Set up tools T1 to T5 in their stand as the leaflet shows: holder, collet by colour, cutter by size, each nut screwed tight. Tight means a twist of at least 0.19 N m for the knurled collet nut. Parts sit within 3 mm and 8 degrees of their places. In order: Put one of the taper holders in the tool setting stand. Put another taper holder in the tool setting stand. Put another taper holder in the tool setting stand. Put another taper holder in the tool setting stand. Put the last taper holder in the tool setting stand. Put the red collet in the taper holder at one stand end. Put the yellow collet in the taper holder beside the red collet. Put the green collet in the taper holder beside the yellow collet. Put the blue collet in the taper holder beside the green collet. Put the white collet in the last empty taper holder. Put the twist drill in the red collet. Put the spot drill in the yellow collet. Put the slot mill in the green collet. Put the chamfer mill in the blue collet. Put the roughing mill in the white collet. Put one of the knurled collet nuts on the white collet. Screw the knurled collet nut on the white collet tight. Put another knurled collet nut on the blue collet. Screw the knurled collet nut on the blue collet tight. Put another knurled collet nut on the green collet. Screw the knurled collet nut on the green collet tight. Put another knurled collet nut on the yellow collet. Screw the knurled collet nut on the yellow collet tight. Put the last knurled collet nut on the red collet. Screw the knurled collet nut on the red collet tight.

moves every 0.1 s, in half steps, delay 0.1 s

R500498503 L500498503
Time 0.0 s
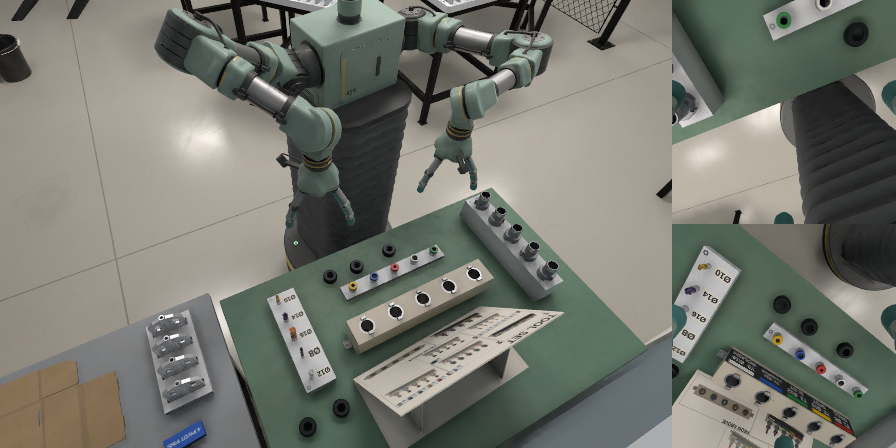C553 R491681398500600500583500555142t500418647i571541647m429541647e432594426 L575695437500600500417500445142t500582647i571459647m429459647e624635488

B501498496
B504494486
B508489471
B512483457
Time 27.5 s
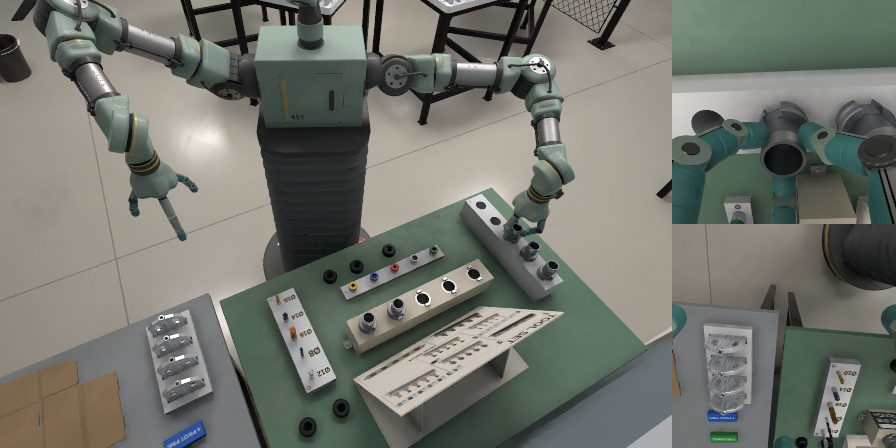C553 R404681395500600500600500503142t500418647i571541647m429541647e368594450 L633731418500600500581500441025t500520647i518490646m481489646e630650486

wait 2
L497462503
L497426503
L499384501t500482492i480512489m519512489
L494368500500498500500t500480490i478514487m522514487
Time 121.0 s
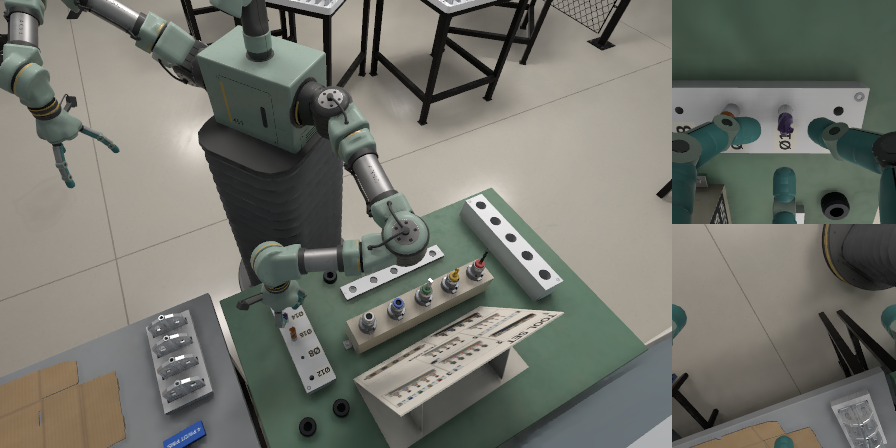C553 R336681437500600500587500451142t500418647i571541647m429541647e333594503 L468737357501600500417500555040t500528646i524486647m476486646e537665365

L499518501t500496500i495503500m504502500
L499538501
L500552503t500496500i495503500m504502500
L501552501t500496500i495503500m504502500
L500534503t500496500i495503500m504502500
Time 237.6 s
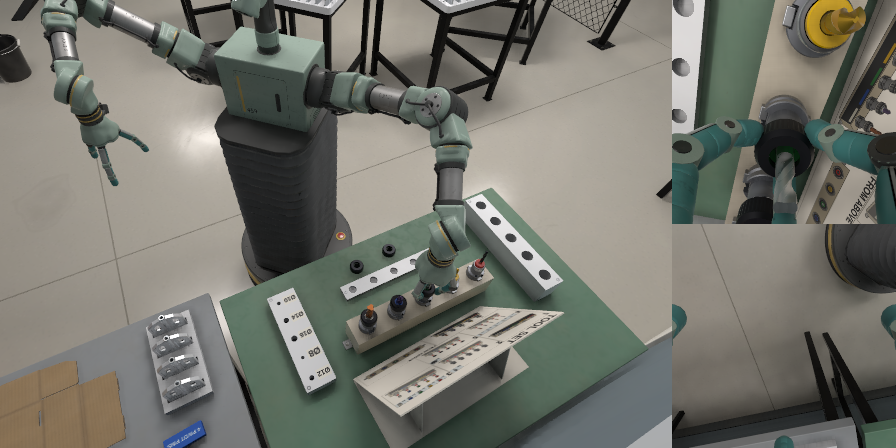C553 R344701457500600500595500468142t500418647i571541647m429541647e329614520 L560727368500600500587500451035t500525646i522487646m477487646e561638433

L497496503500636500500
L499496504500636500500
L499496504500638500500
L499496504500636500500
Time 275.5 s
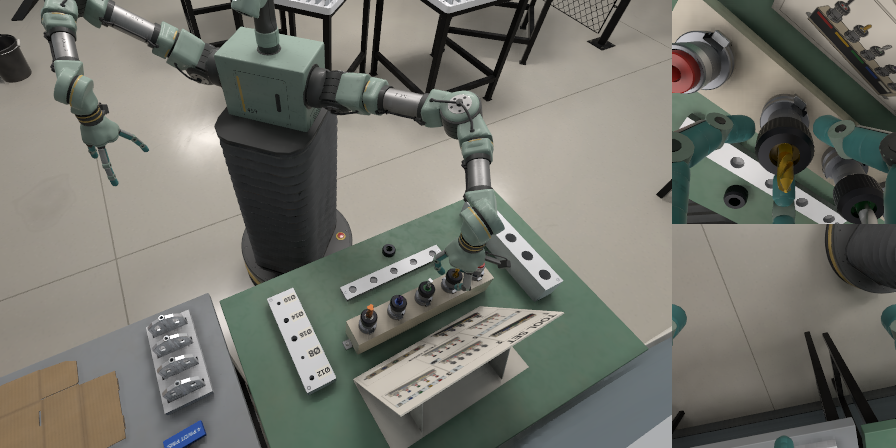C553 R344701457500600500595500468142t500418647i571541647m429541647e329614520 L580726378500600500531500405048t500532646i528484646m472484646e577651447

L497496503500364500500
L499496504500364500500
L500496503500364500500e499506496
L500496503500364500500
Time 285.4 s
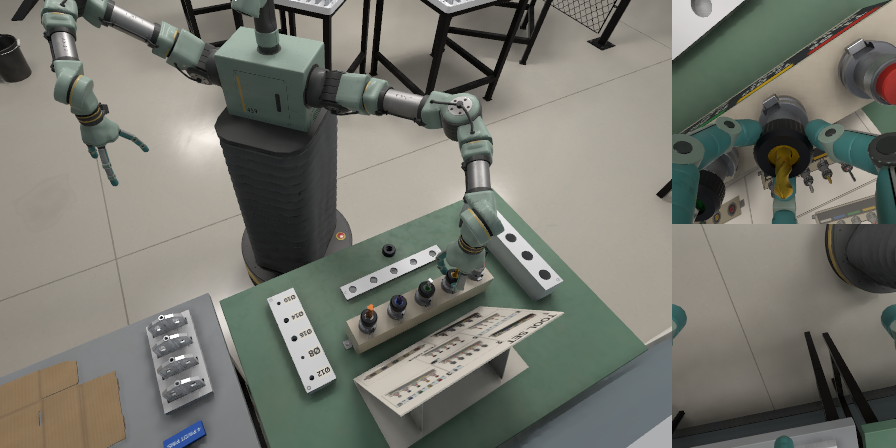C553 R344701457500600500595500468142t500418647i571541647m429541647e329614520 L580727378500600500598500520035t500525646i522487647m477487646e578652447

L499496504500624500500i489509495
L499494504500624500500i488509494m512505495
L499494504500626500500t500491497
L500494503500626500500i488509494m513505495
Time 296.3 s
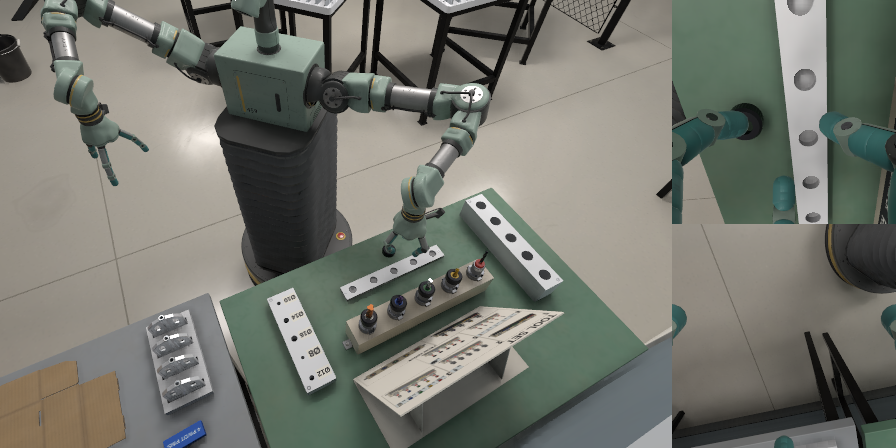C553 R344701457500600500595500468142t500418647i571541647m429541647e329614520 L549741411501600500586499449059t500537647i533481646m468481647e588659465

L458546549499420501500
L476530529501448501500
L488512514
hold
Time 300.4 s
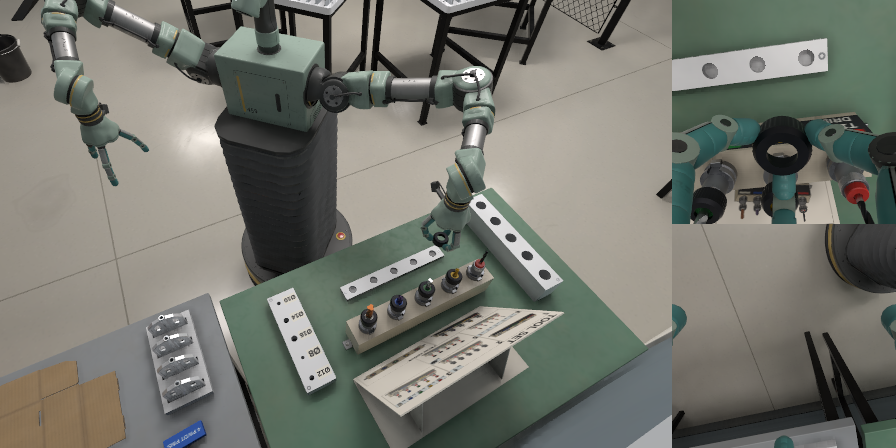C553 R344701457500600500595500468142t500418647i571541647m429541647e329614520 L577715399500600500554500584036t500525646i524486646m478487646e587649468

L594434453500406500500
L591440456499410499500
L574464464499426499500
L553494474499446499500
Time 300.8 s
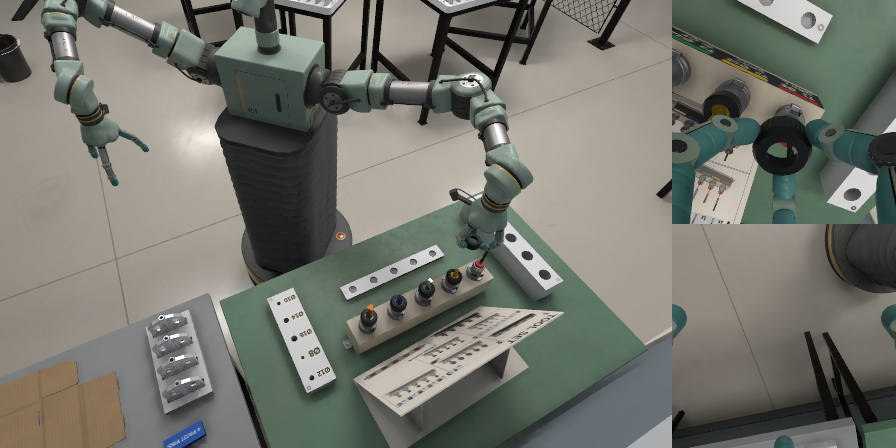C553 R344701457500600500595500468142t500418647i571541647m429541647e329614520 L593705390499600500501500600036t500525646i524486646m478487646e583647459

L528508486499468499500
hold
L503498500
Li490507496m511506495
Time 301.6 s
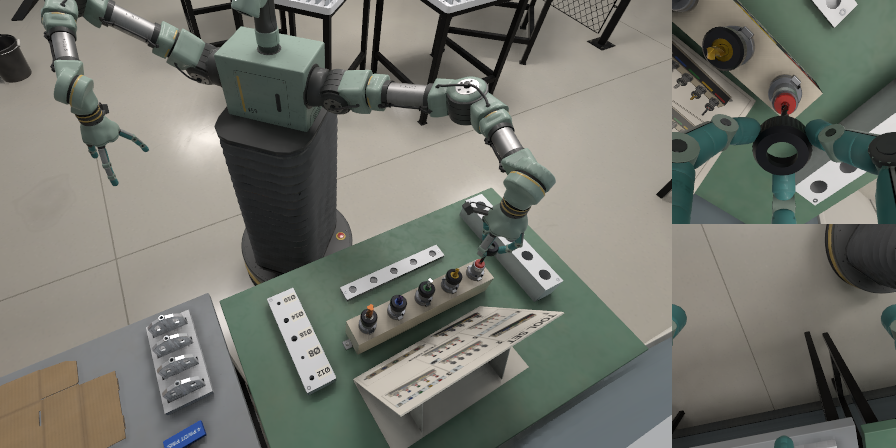C553 R344701457500600500595500468142t500418647i571541647m429541647e329614520 L599706387500600500481500598036t500526646i524486646m479487646e582648456

L500534506
L500546506
L500556506
L499560504
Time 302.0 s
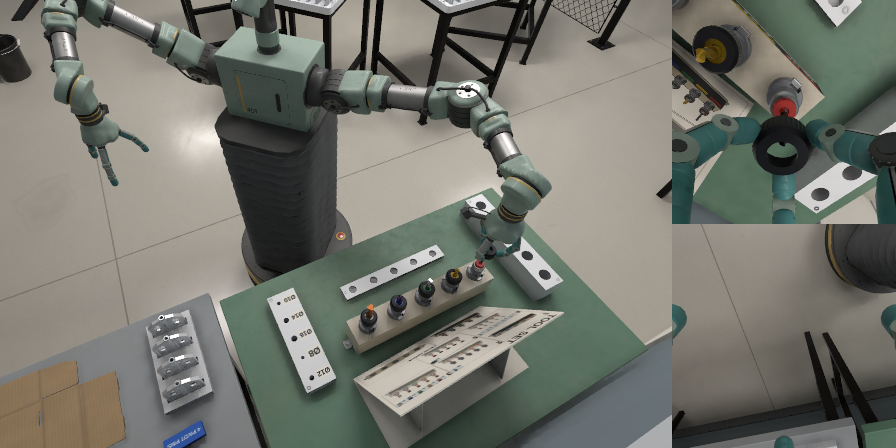C553 R344701457500600500595500468142t500418647i571541647m429541647e329614520 L599713387500600500481500598036t500526646i524486646m479487646e583652456

L499554504
L499546504
L499534504
L497526506
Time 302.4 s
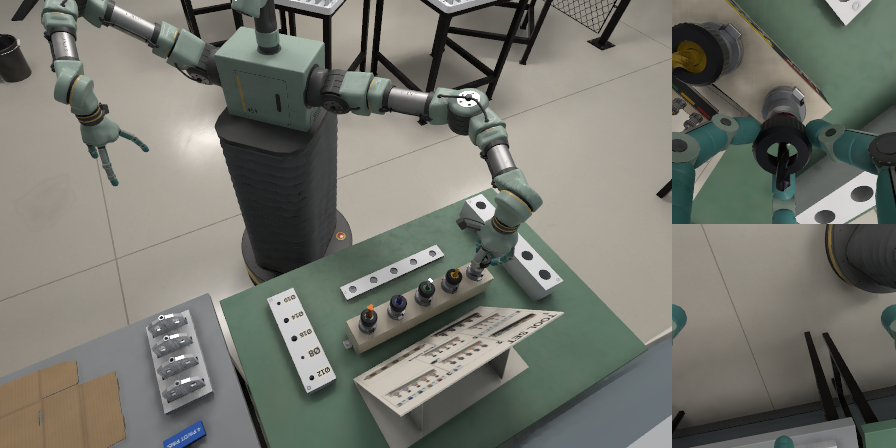C553 R344701457500600500595500468142t500418647i571541647m429541647e329614520 L599723387500600500481500598036t500526646i524486646m479487646e584657456

L497514506
L499506504
Le500508497
hold
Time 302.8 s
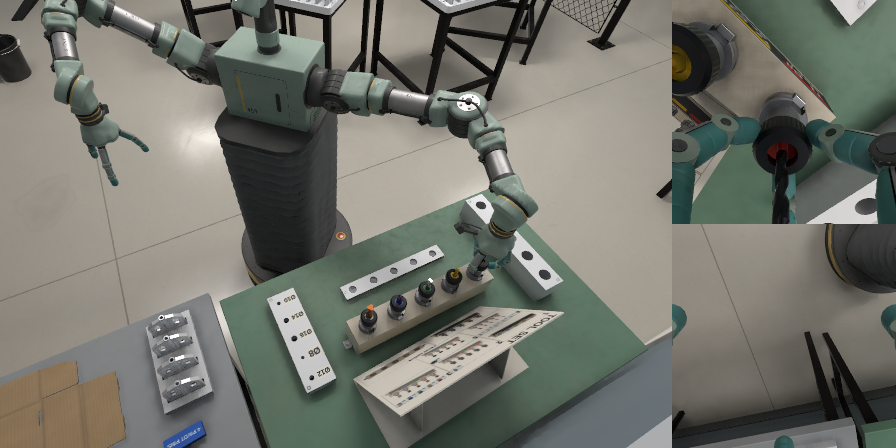C553 R344701457500600500595500468142t500418647i571541647m429541647e329614520 L599726388500600500481500598036t500526646i524487646m479488646e584658456

hold
hold
L499498504500528500500
L499498504500558500500
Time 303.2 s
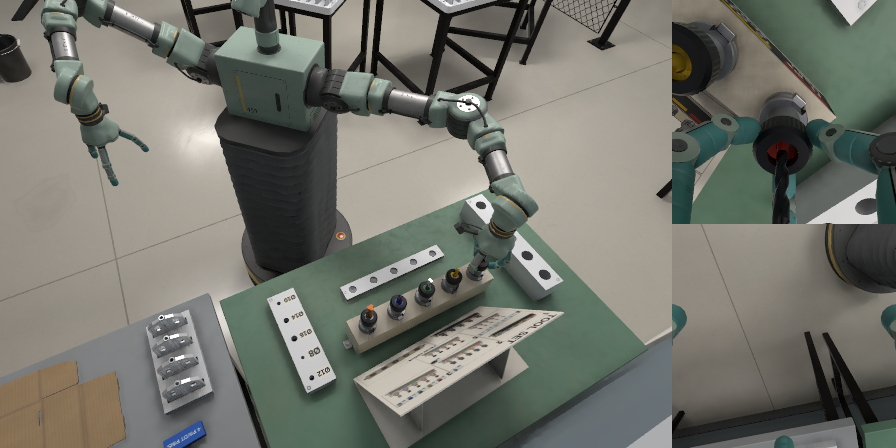C553 R344701457500600500595500468142t500418647i571541647m429541647e329614520 L599726387500600500482500598036t500526646i524487646m479488646e584659456

L499498504500592500500
L499498504500614500500
L499498504499626499500
L499498504499630499500
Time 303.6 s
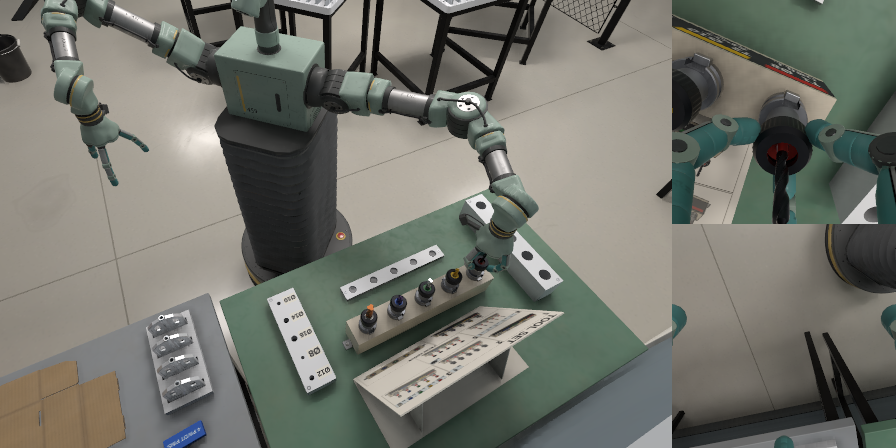C553 R344701457500600500595500468142t500418647i571541647m429541647e329614520 L599726387500600500536500593036t500526646i524486646m478488646e584658456

L499498504499630499500
L499498504501632499500e496496493
L499498504501632499500
L499498504501632499500
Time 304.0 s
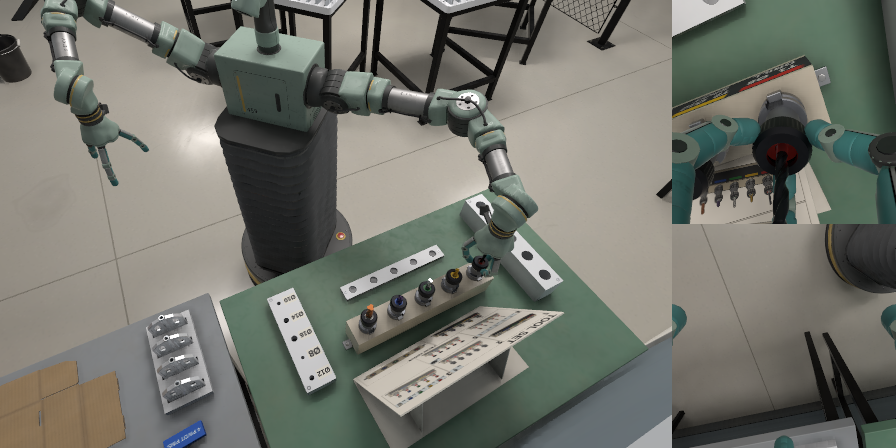C553 R344701457500600500595500468142t500418647i571541647m429541647e329614520 L599726387500600500592500540036t500525646i524486646m478488646e584657456

L500498506500632500500
L500498506500632500500
L500498506500632500500
L500498506500632500500
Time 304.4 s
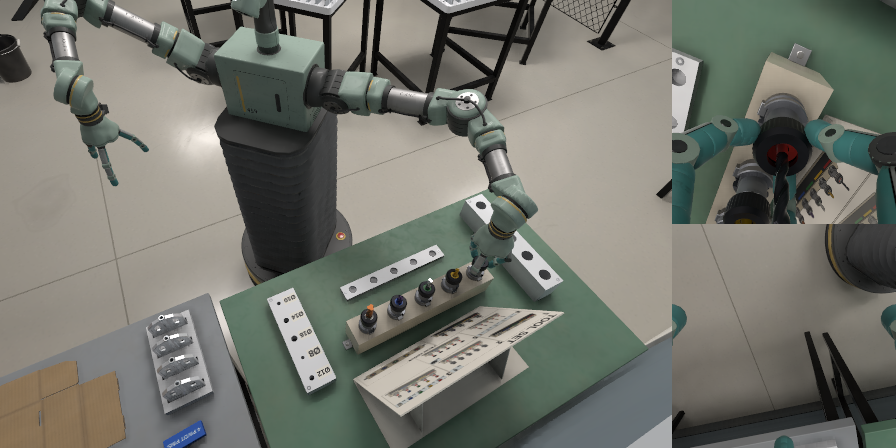C553 R344701457500600500595500468142t500418647i571541647m429541647e329614520 L599726387500600500593500462036t500525646i523486646m477488646e583655455

L500498506499632499500
L500498506500630500500m512505496e499500499
L501498504500630500500
L501498504500632500500
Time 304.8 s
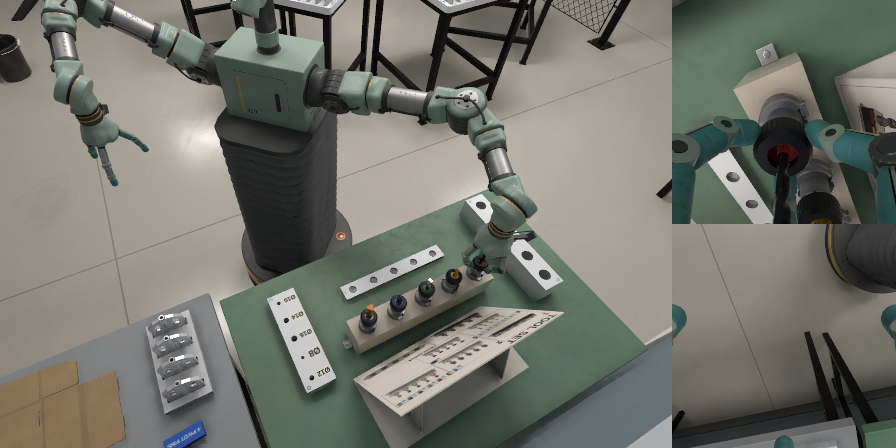C553 R344701457500600500595500468142t500418647i571541647m429541647e329614520 L599726387500600500538500408036t500525646i523486646m477488646e583655455

L501498504499632499500
L501498504499632499500
L501498504499632499500
L501498504500632500500i492508496m513504495
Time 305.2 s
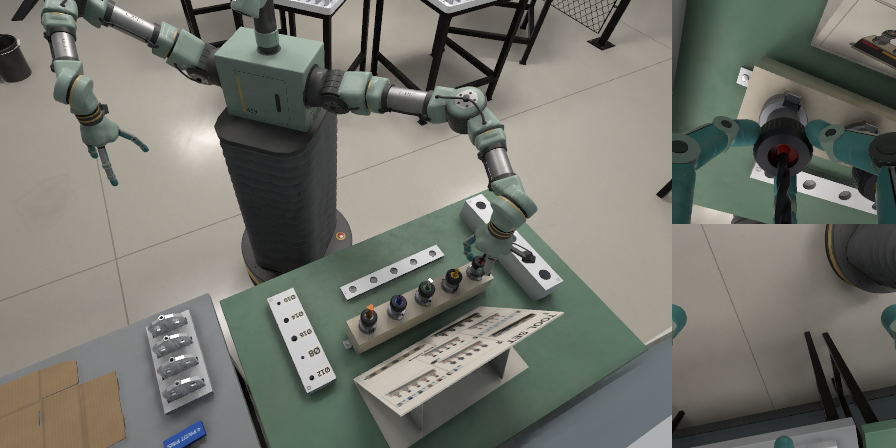C553 R344701457500600500595500468142t500418647i571541647m429541647e329614520 L599726387500600500461500408036t500525646i523486646m477488646e583653455

L501498504500632500500e499500496
L503498503500632500500
L503498503499632499500
L501498501499632499500
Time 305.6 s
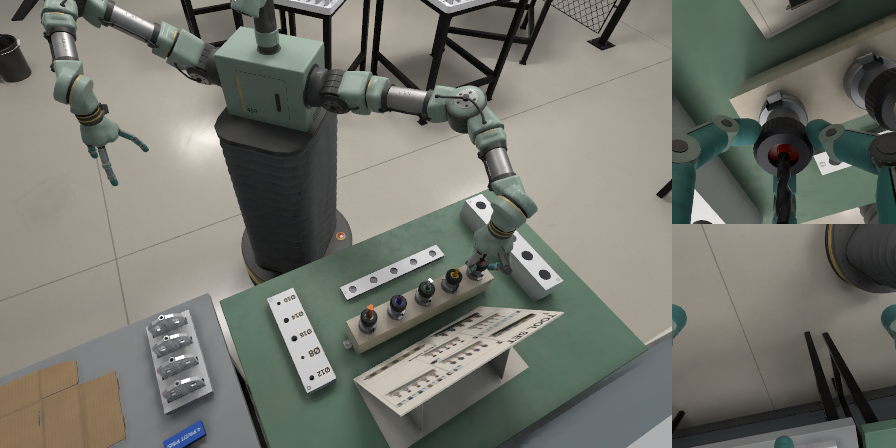C553 R344701457500600500595500468142t500418647i571541647m429541647e329614520 L599726388500600500407500464036t500526646i523487646m478488646e583653455

L501498501499632499500
L501498501500624500500
L501498501500588500500
hold
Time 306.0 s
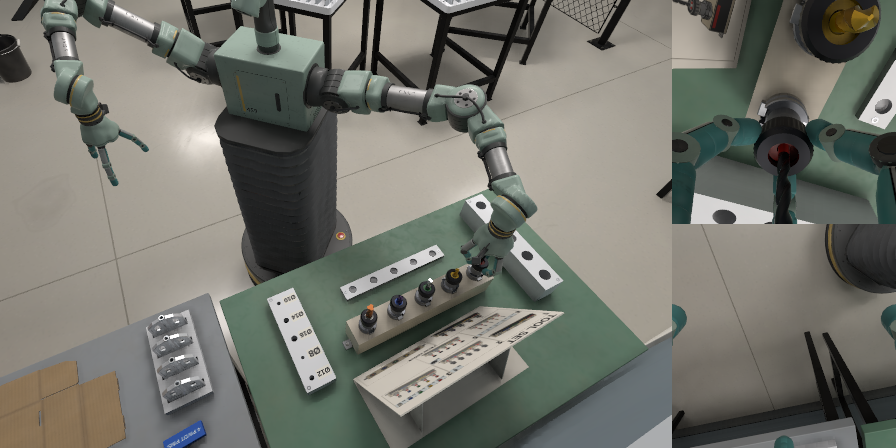C553 R344701457500600500595500468142t500418647i571541647m429541647e329614520 L599726388500600500408500539036t500526646i524487646m478488646e582652454

hold
hold
hold
L500498503499498499500t500495498i495503498m506502498
L499498501499492499500t500499500i499500500m501500500
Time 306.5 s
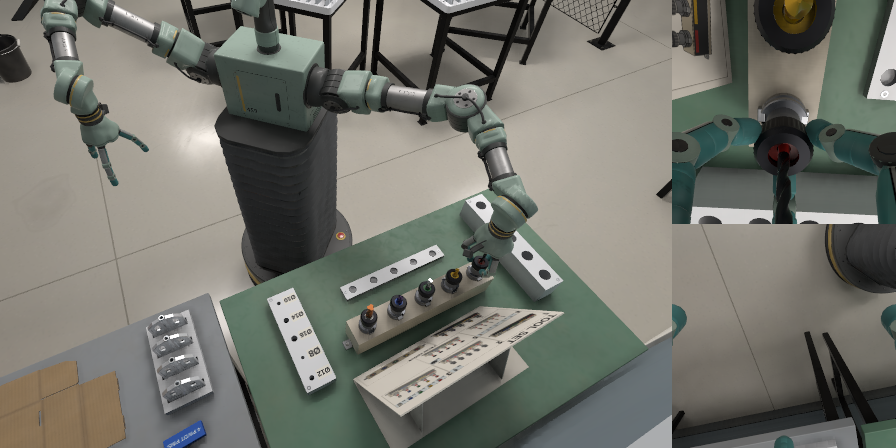C553 R344701457500600500595500468142t500418647i571541647m429541647e329614520 L599726388500600500413500549036t500526646i524487646m478488646e582652454

L499498501500474500500t500501500i501499500m499499500e500508500
L499498501500452500500t500503500i502499500m498499500
L500498503500420500500t500504500i503498500m497498500
L500496503499394499500
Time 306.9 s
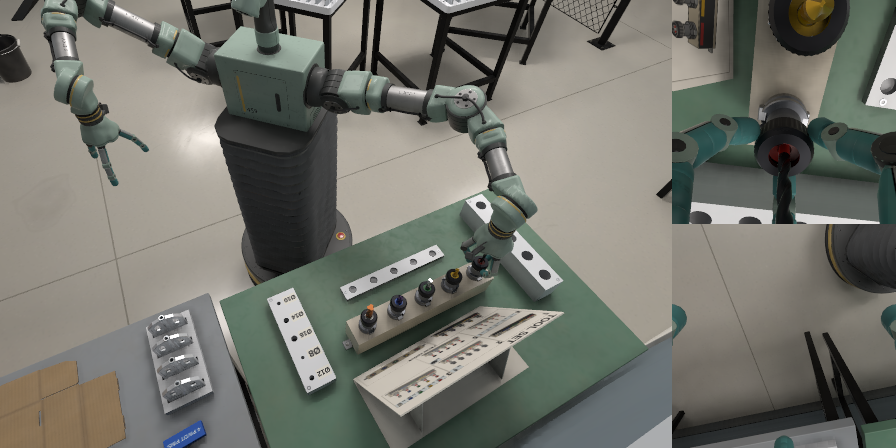C553 R344701457500600500595500468142t500418647i571541647m429541647e329614520 L599727387500600500405500533041t500529647i525486646m476486646e582653455

L499494504499378499500i501499500m497498500
L497494503499372499500t500501500i501500500
L499494504500370500500t500501500i501500500
L499496504499370501500i501499501e501506499
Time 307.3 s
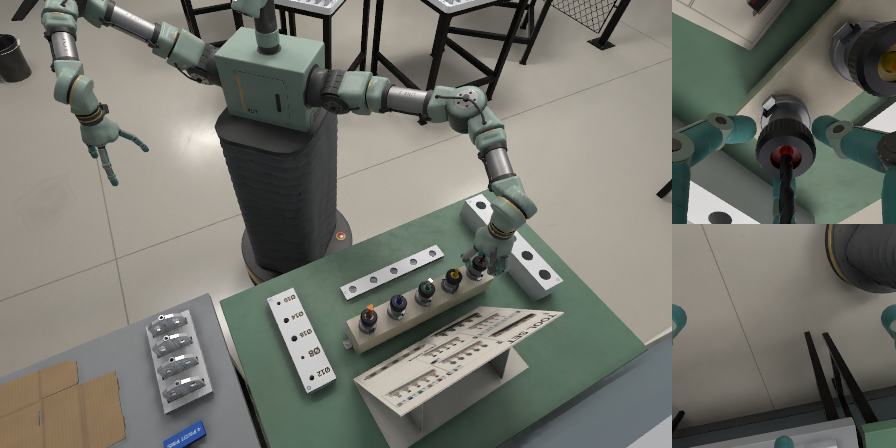C553 R344701457500600500595500468142t500418647i571541647m429541647e329614520 L599726387500600500408500462047t500532647i527485646m473485646e582653455

L499496504499370501500
L499498504500372500500
L497496503500372500500e500506500
L497496503500370500500
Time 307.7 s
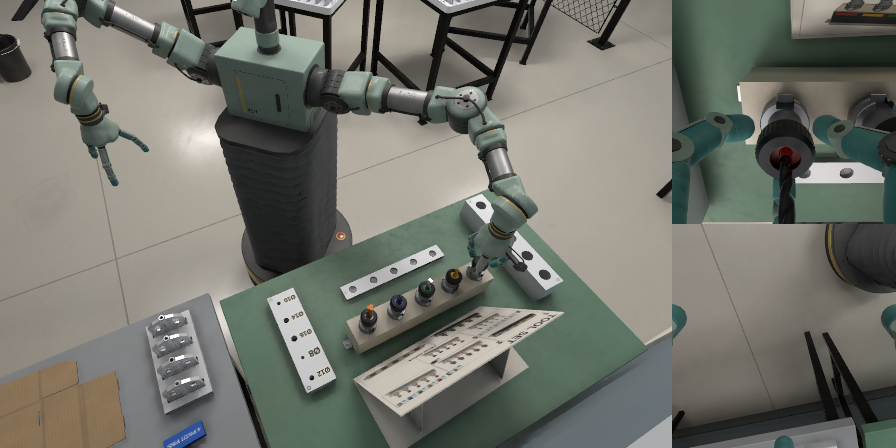C553 R344701457500600500595500468142t500418647i571541647m429541647e329614520 L599727387500600500461500408048t500532647i528484647m473484646e583654455

L499496504500370500500
L499496504500370500500
L499496504500370500500
L499496504499370499500e503508503
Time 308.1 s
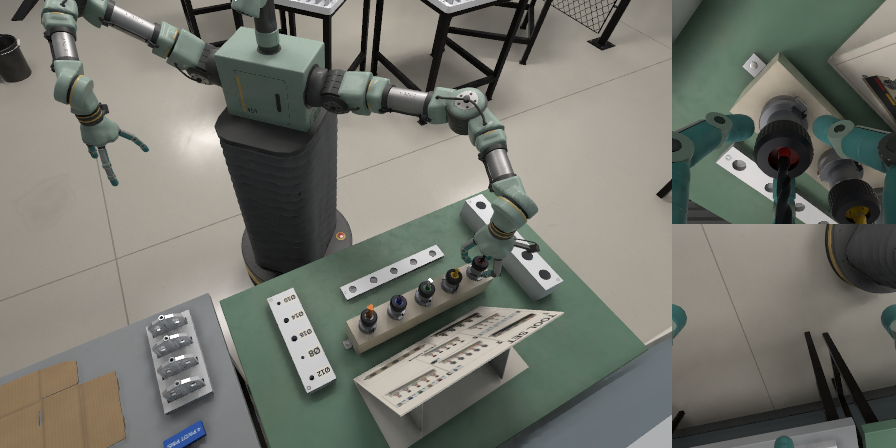C553 R344701457500600500595500468142t500418647i571541647m429541647e329614520 L599726387500600500538500407048t500532647i528484647m473484646e583654455

L499496504500370500500
L499496504500372500500
L499496504500372500500
L497496506500372500500
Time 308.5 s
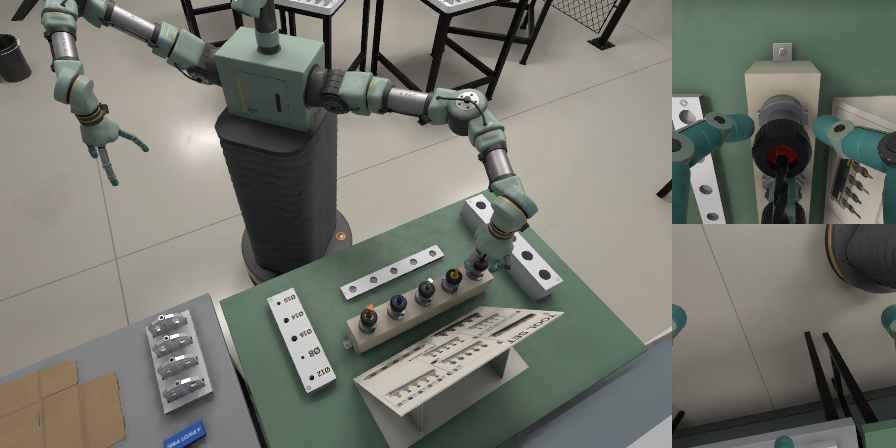C553 R344701457500600500595500468142t500418647i571541647m429541647e329614520 L599727387500600500592500461048t500532647i528484647m473484646e583656455

L497496506500370500500e501508499
L499496504500370500500
L499496504500370500500
L499496504500370500500
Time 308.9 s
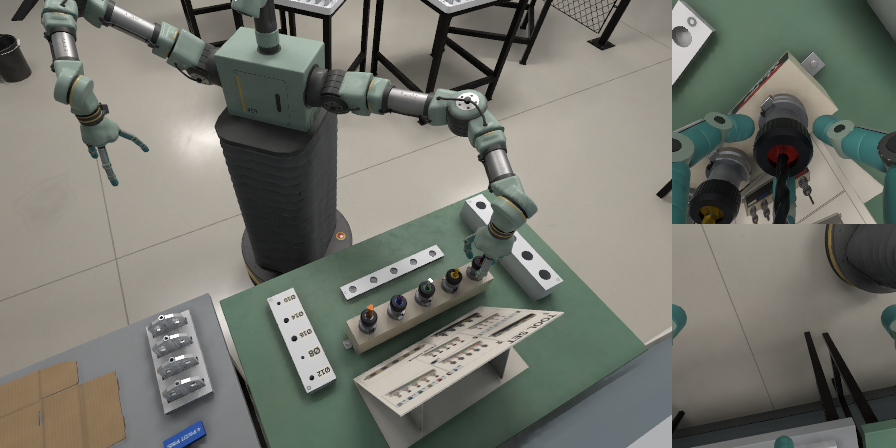C553 R344701457500600500595500468142t500418647i571541647m429541647e329614520 L599727387500600500593500537048t500532647i528484647m473484646e584657456

L499496504500370500500
L499496504500370500500e501510499
L499496504500370500500
L499496504500378500500
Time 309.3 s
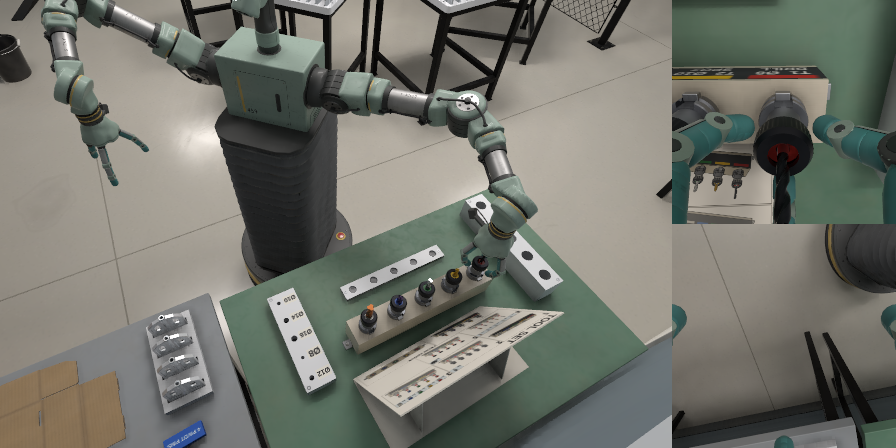C553 R344701457500600500595500468142t500418647i571541647m429541647e329614520 L599726387500600500539500592048t500532647i528484647m473484646e584658456

L499496504500414500500
hold
hold
hold
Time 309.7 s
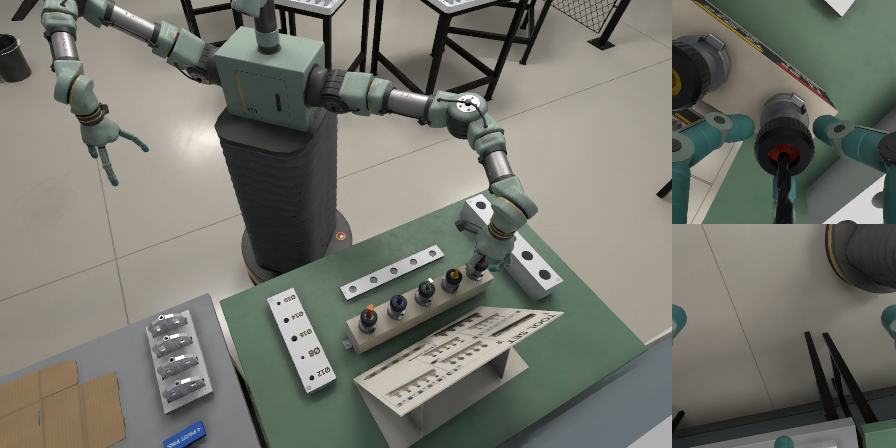C553 R344701457500600500595500468142t500418647i571541647m429541647e329614520 L599727387500600500493500600048t500532647i528484647m473484646e584658456

L499496504499500499500
hold
hold
hold
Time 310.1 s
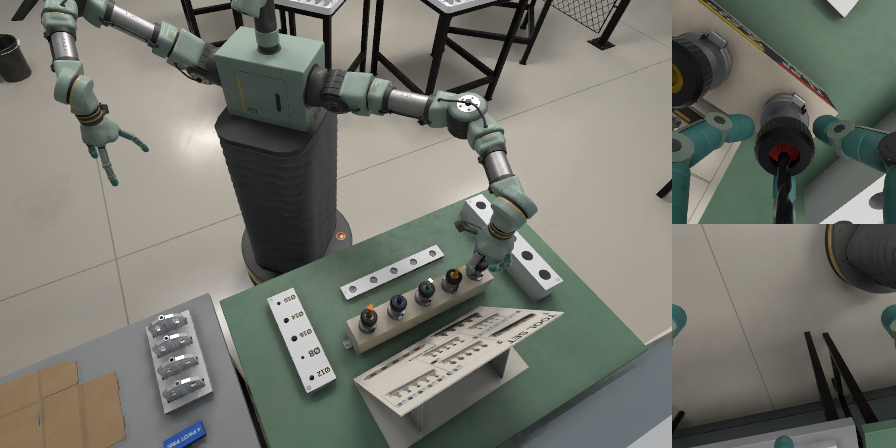C553 R344701457500600500595500468142t500418647i571541647m429541647e329614520 L599727387500600500492500600048t500532647i528484647m473484646e584659456

hold
hold
L497494506
L496494507
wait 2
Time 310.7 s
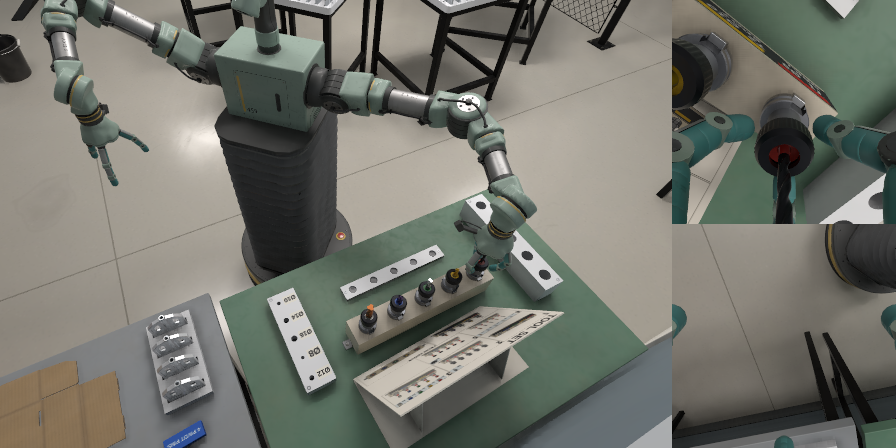C553 R344701457500600500595500468142t500418647i571541647m429541647e329614520 L599726388500600500492500600048t500532647i528484647m473484646e585659457

hold
Lt500496500i496502500m503502500
L501496504500504500500t500495500i495503500m504502500
L501496504500524500500t500495500i495503500
L501496504500550500500t500495500i495503500m504502500
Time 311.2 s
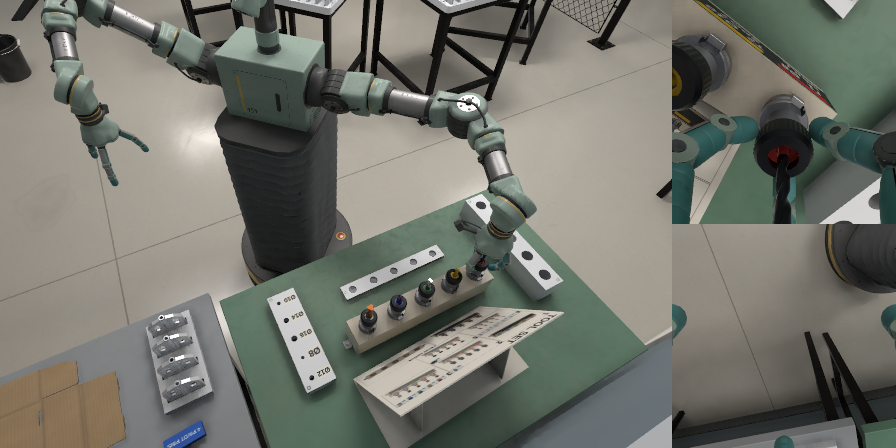C553 R344701457500600500595500468142t500418647i571541647m429541647e329614520 L599726388500600500496500600040t500528647i525486647m476486646e584659456

L499496504500584500500t500499500i499501500
L499496504500612500500m504502500
L499496504500628500500t500496499i495503498m502501499
L499496504500634500500t500491497i490507496m507504497e497496497
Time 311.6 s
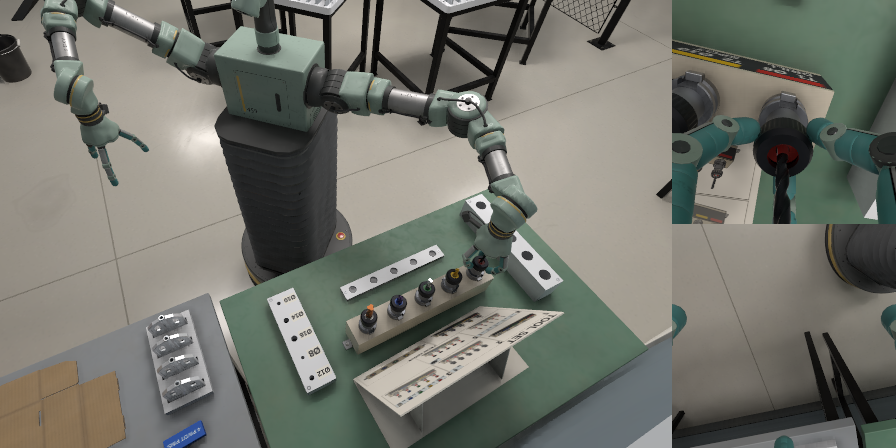C553 R344701457500600500595500468142t500418647i571541647m429541647e329614520 L599726387500600500553500585038t500527647i524485647m477488647e584657456

L497496506500636500500t500490497i488508495m510504496
L497496506500636500500i489509495
L499494504500636500500t500491497i488509495m512505496
L499494504500636500500t500492497i490509495m510504496
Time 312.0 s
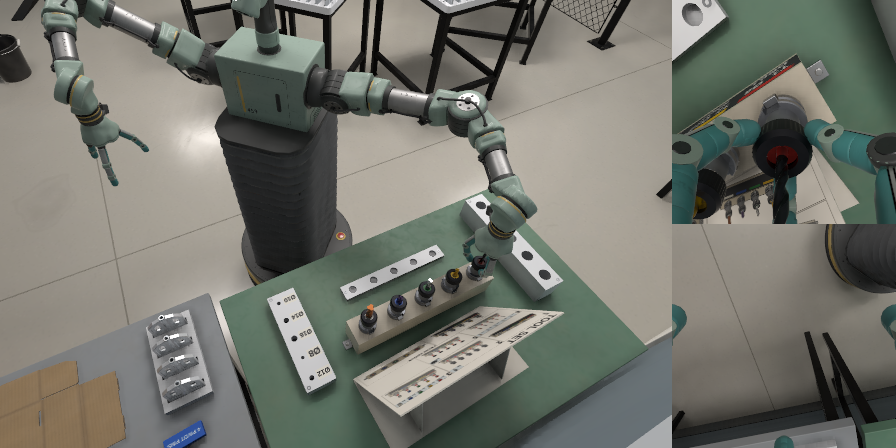C553 R344701457500600500595500468142t500418647i571541647m429541647e329614520 L599727387500600500598500519036t500525647i523486647m477488646e584656456

L499494504500636500500i489509495m511504496
L497494506500638500500
L498494507500636500500t500490496i488510494m512505495e499498499
L498494507500636500500t500492497i489509495m511504496
